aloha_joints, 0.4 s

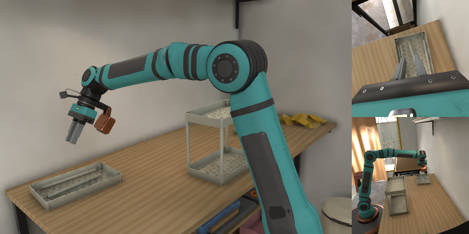R joints 5 15 87 33 75 92, 836 48 183, 14 51 -85, 96 -26 0, 23. Base. Camera -16 685 518, 53 -81 -26, -84 -54 -4
[0.089, 0.261, 1.513, 0.573, 1.301, 1.609, 0.21, 0.000, 0.000, 0.000]

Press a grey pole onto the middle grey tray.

[0.045, 0.297, 1.566, 0.533, 1.231, 1.570, 0.21, 0.000, 0.000, 0.000]
